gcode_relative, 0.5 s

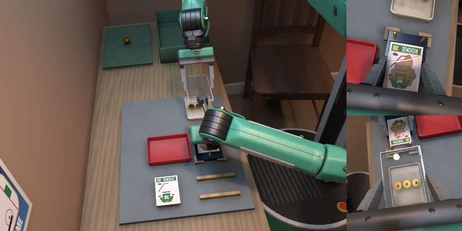R 512 17 911, 4 59 -81, 100 -6 1, 77. L 521 183 838, -2 -54 -84, -100 6 -1, 63. Camera 680 830 1603, -7 -71 -70, -99 15 -6

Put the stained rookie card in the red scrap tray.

T1 G91 G1 X0.0 Y0.0 Z0.0 A0.0 B0.0 C0.0 S70.6
T2 G91 G1 X9.2 Y0.0 Z44.3 A0.0 B0.0 C7.7 S60.0
